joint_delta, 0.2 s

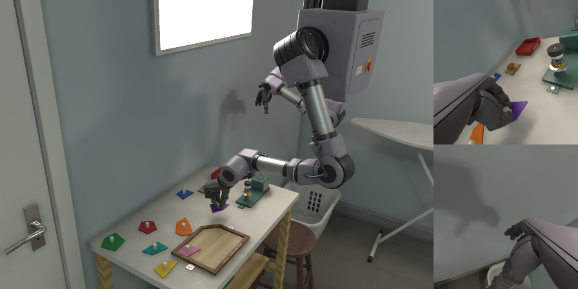R joints 3 12 110 -12 -81 41, 479 -387 1079, 6 1 -100, 78 -62 4, 96, tips 15 -12 123, 26 105 124, 5 106 125, -16 106 122, -40 102 103. L joints -35 6 117 19 -47 -23, 266 255 910, 0 -1 -100, -94 34 0, 5, tips 15 -37 124, 21 -57 125, 5 -56 125, -12 -42 56, -28 -39 51. Torso joints 666. Base. Camera -421 1202 1671, 55 -73 -41, -80 -61 2

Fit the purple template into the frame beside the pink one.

R500500500499500500500 L473532490440560637495t501490497i500505498m500505498r500501500l500500500 B500500500
